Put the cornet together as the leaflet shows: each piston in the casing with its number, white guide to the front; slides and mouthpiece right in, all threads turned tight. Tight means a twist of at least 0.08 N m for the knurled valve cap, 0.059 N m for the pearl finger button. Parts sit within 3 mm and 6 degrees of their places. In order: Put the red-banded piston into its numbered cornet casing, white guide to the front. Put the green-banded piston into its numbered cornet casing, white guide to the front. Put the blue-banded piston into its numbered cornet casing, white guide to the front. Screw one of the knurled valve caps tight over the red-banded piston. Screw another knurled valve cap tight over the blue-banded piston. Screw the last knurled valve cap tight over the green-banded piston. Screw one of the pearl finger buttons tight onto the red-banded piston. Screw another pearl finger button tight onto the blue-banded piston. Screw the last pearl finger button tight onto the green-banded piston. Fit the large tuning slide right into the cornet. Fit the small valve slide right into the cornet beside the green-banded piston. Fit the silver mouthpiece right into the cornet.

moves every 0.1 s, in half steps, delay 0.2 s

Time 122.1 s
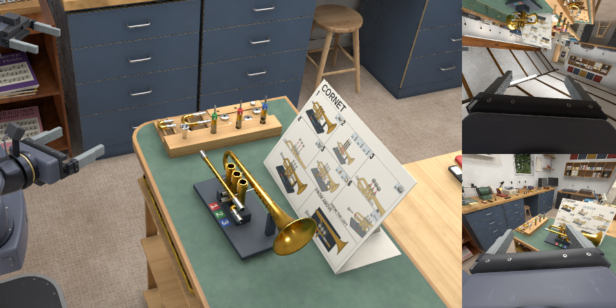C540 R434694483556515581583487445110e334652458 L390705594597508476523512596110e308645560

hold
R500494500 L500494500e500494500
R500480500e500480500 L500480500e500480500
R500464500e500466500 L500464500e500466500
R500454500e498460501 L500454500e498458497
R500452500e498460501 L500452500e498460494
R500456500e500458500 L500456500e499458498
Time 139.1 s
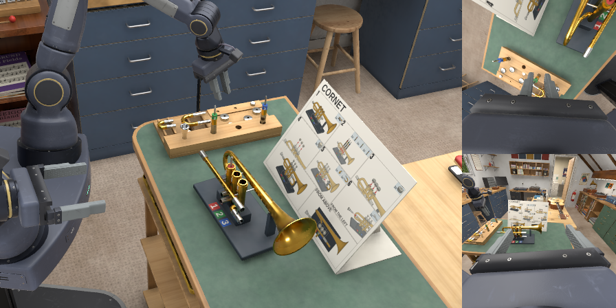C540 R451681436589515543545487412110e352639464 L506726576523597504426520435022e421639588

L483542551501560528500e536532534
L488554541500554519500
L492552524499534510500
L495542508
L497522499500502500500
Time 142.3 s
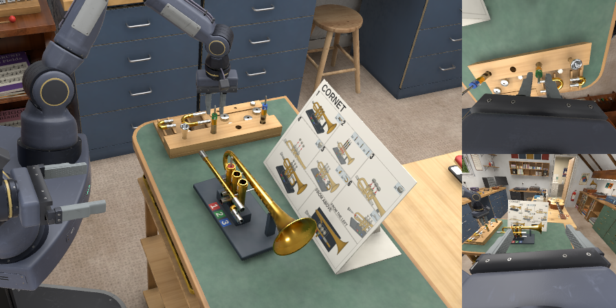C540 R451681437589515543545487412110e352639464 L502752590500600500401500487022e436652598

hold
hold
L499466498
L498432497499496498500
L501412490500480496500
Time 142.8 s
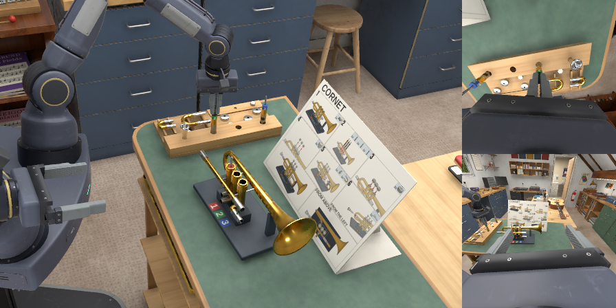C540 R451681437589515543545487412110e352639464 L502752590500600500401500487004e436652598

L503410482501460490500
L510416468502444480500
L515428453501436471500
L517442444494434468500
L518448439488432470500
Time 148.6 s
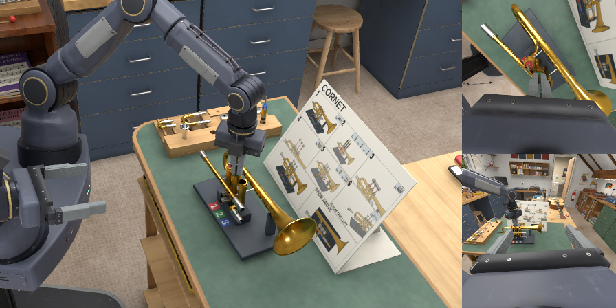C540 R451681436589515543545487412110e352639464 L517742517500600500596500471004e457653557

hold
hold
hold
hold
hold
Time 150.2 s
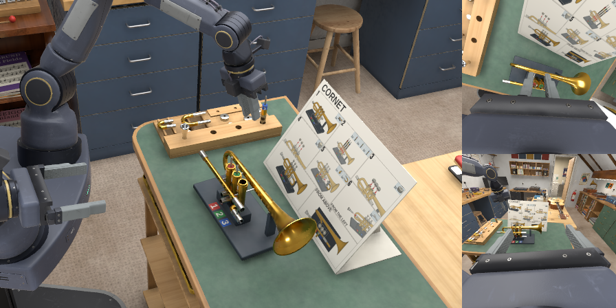C540 R451681436589515543545487412110e352639464 L525713541530595497561479424022e438642575

L528502615532564499500e506520539
L528510619533566503500
L527518618530566507504
L522528609525562517500
L517538603519560530500
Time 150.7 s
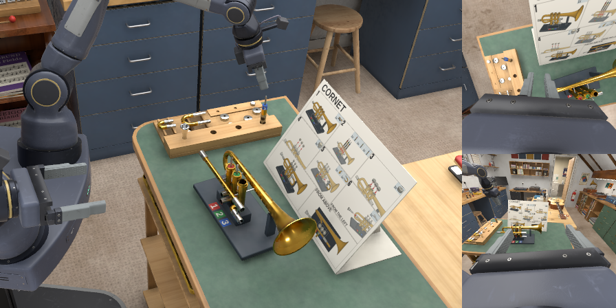C540 R451681436589515543545487412110e352639464 L533713573534594504503503400022e438646586

L515552595510560539500
L512566582501556539500
L505580561498550530500
L502586537498542520500
L498568515499524510500
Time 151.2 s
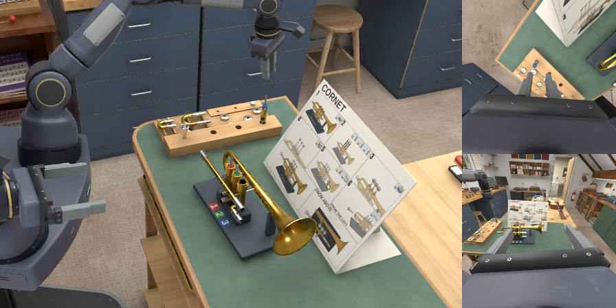C540 R451681437589515543545487412110e352639464 L538725601509600502447507416026e455664593

L498544501
L497522499
hold
hold
hold
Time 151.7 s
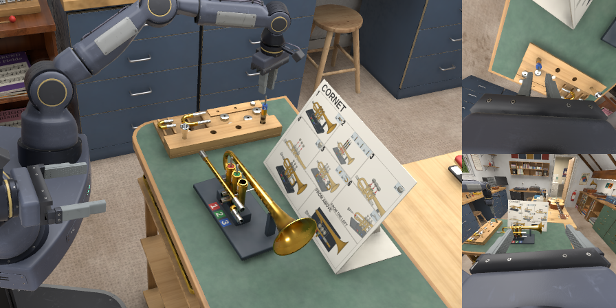C540 R451681437589515543545487412110e351639464 L539741606499600500431499428026e461675595

hold
hold
L500498496
hold
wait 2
L497510499
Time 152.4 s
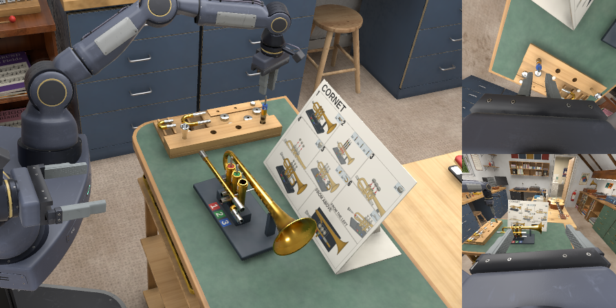C540 R451681437589515543545487412110e352639464 L539741605500600500431500428026e462675595

L497522499
L497532499
L499532498
L499530498
L497522499
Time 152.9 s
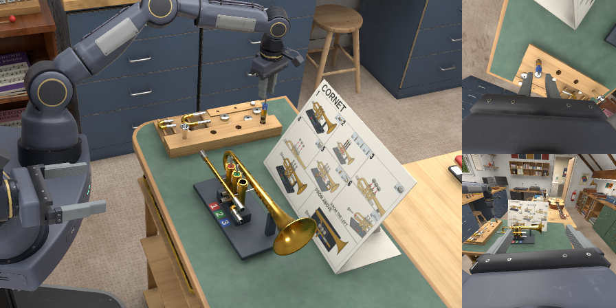C540 R451681437589515543545487412110e352639464 L539746605500600500431500428026e462676596

L497514499
L497508499
hold
hold
L497498499500500500474
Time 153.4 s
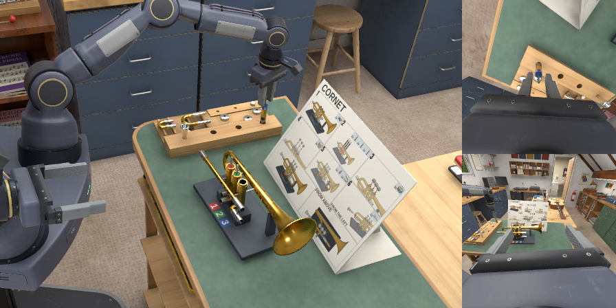C540 R451681437589515543545487412110e352639464 L539752605500600500431500427026e462678596

hold
L499498498
hold
hold
hold
hold
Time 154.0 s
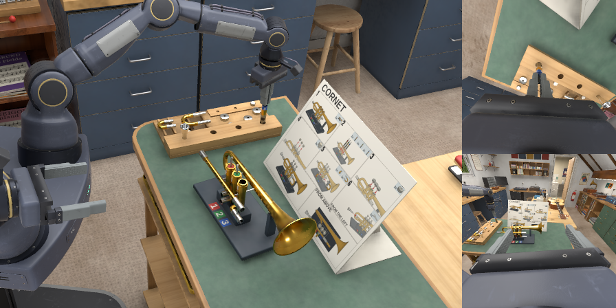C540 R451681437589515543545487412110e352639464 L539752605500600500431500427004e462678596

hold
L497466499
L497434499
L497414492501494494500e486468497
L498410482504484491500
L495408458503474479500
L492406432505466466500
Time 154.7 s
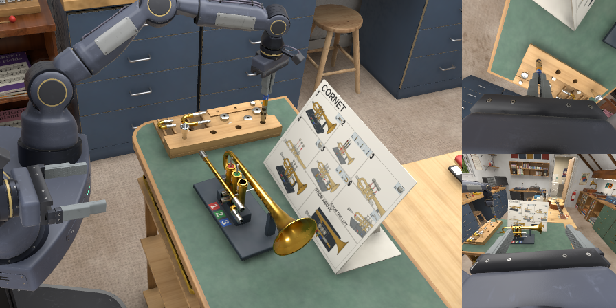C540 R451681437589515543545487412110e351639464 L539741605501600500433501426004e460674596

L488414410502462458500
L487428397496460460500
L483442395486460474500
L481448387479460485500
L477458385477458493500
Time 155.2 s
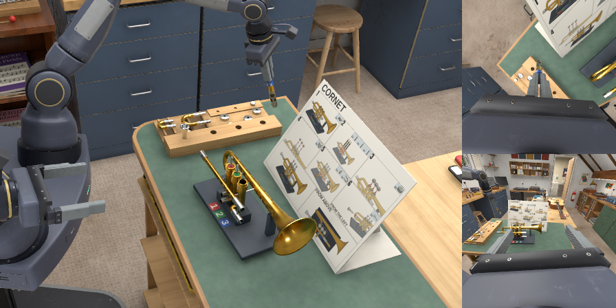C540 R451681436589515543545487412110e352639464 L537718586529595507462519409004e443651590

L476464383476458499500
L475468378475458502500
L475474378474458504500e510494468
L472484381478460514500
L469490383483460525500
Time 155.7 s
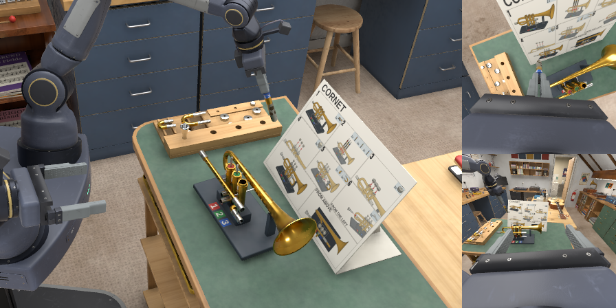C540 R451681436589515543545487412110e352639464 L532707554535594500502500400004e438643580

L466498379491460534500
L467510384497462540500
L471530398501466535500
L478546424504472521500
L487548461502482511500
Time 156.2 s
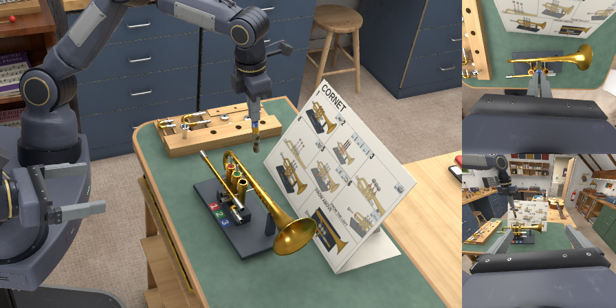C540 R451681436589515543545487412110e352639464 L524706521510599498540494409004e451648563

L491540486499492503500
L497522502
hold
hold
hold
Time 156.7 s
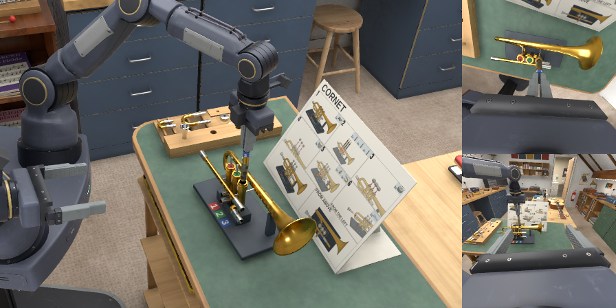C540 R451681436589515543545487412110e352639464 L521717510500600500554500416004e457653555

hold
hold
L498500504
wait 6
L497500499
L496504498
L496506498
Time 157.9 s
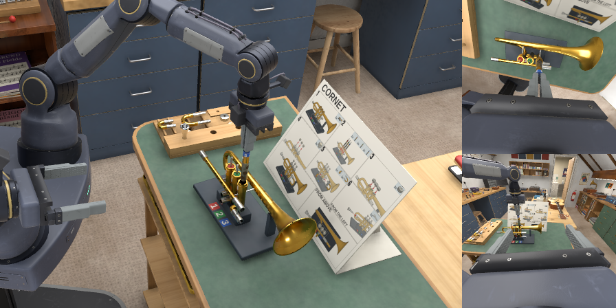C540 R451681436589515543545487412110e352639464 L521717511500600500553500415004e457652555

L497506499
L498506501
L497506502
L497506502
L498506501
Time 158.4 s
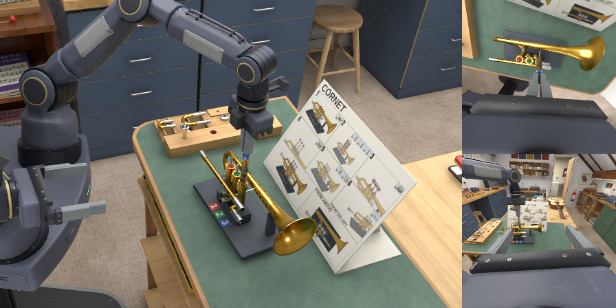C540 R451681436589515543545487412110e352639464 L521719510500600500553500415004e457653555

hold
hold
hold
L498524501
L498550501
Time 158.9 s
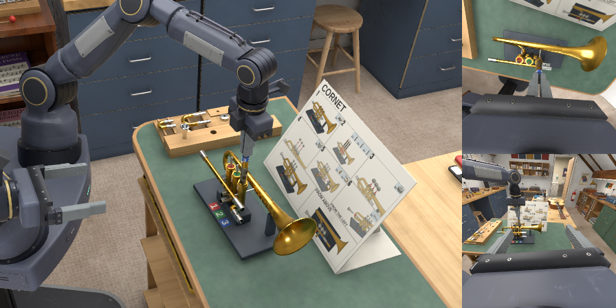C540 R451681436589515543545487412110e352639464 L521720510500600500553500415004e457653555

L498564501e516516507
L498562501e516518507
L498556501
L497546502
L497534502
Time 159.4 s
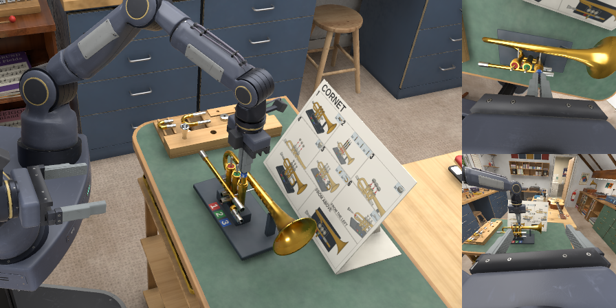C540 R451681436589515543545487412110e352639464 L521734510500600500553500415004e460656556

L498526501
L497512499
hold
hold
hold
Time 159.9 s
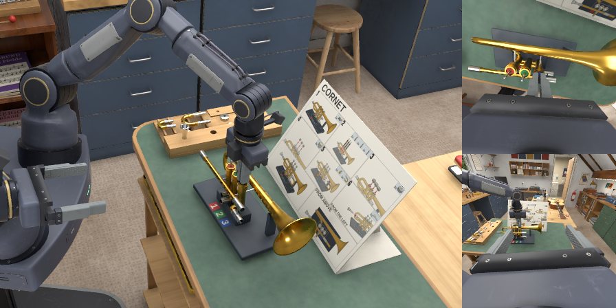C540 R451681436589515543545487412110e352639464 L521742510500600500553500416004e462658556

L498498501500500500518
hold
hold
hold
hold
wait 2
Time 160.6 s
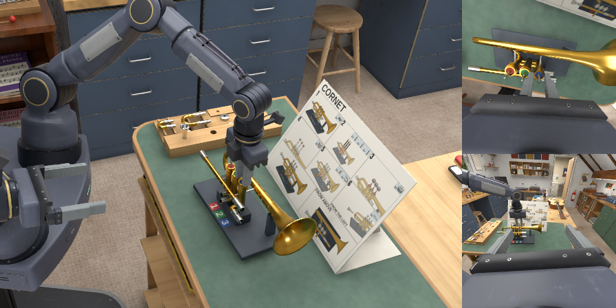C540 R451681436589515543545487412110e352639464 L521742510500600500553500416022e462658556

hold
L498466501
L499432506500502500500
L498420530498514494500
L495428563498528485506
L494450596498538475500
L495472616500544467500
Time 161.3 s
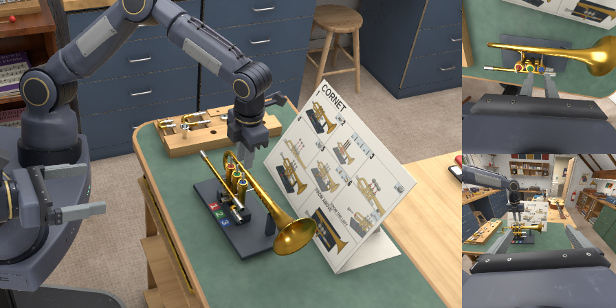C540 R451681436589515543545487412110e352639464 L521728515504600499547498412022e458654558

L494490629506548465500e416462591
L492500633515548467507e419472577
L491510629520548480500
L488516631526550493500
L487524629529550501500
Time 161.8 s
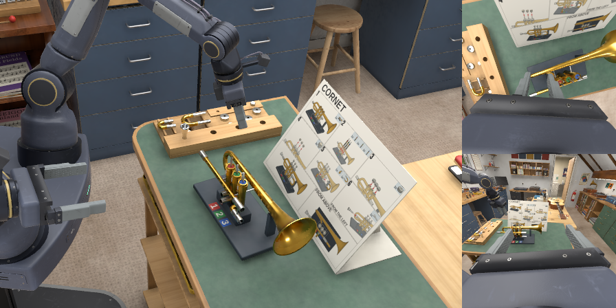C540 R451681436589515543545487412110e352639464 L519724547531595498504497400035e437643580

L485530630528552503500
L485534626527552505500
L485540626527550509507
L483550619521550518500
L483558615514550529500
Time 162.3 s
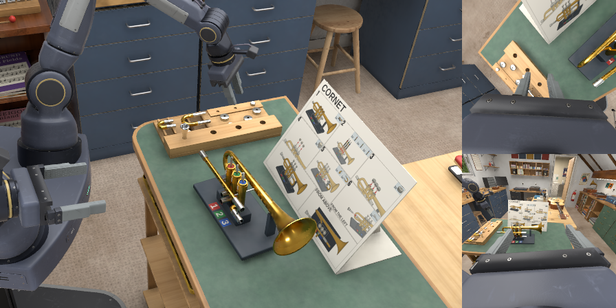C540 R451681436589515543545487412110e352639464 L516732583531595507457520412035e428643591

L482570606504548536500e542560556
L480580593496546538500e550576561
L483590570495540529500
L491592541496534517500
L494576520498520508500
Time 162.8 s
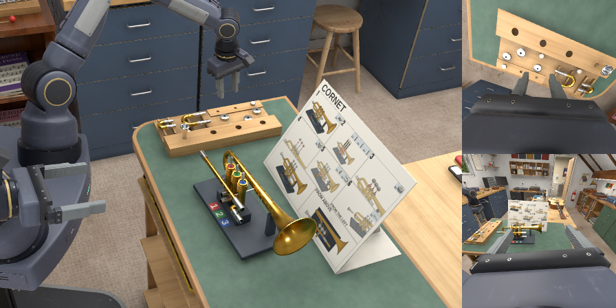C540 R451681437589515543545487412110e352639464 L511751611505600502419505441042e436656604

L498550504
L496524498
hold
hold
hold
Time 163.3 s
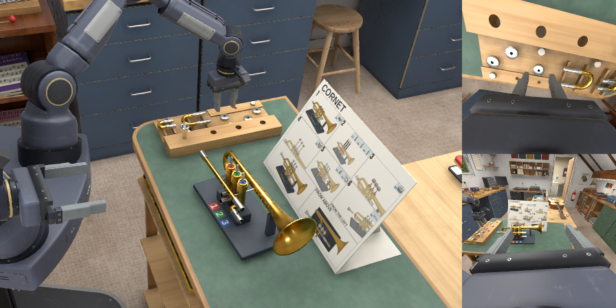C540 R451681437589515543545487412110e352639464 L510767615500600500413500452042e443667610

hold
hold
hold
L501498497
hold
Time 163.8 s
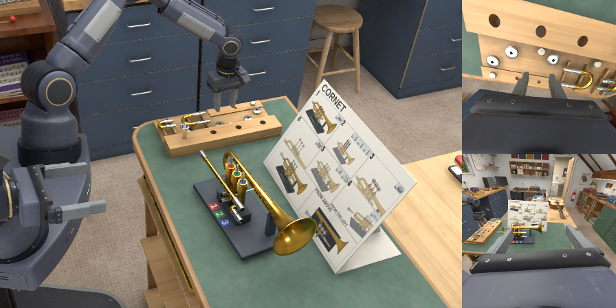C540 R451681437589515543545487412110e352639464 L510767615500600500413500451042e443667609

hold
hold
L488494474500478500500
L481490451500458500493
L482494450500458500500
L484502460500466500500
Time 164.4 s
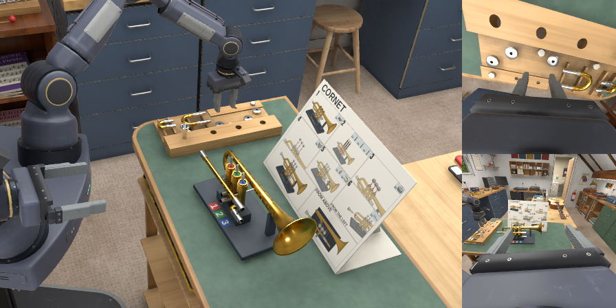C540 R451681437589515543545487412110e352639464 L509766613500600500416500446042e443666608

L492504479500482500500
L496500493
hold
hold
hold
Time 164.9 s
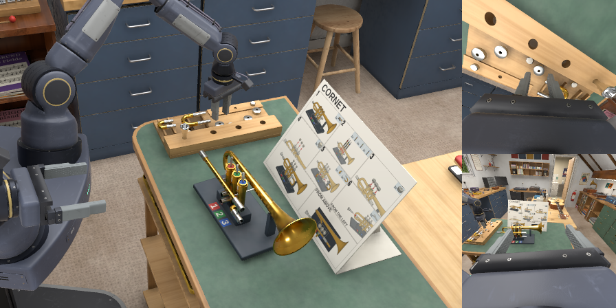C540 R451681437589515543545487412110e352639464 L506766605500600500432500427035e443662605

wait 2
L499510498
L499520498
L499526498
L498528501
L497524499
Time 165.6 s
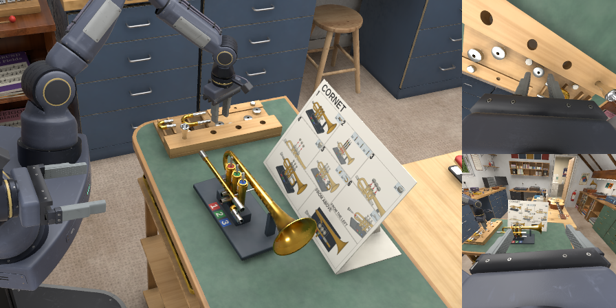C540 R451681437589515543545487412110e352639464 L506769605500600500432500427035e444663605

L497518499
L499512498
L500508500
hold
hold
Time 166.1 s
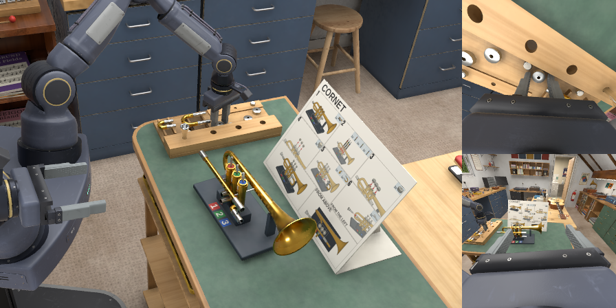C540 R451681437589515543545487412110e352639464 L507775605500600500432500427035e446666606

L497498499500500500482
hold
hold
hold
hold
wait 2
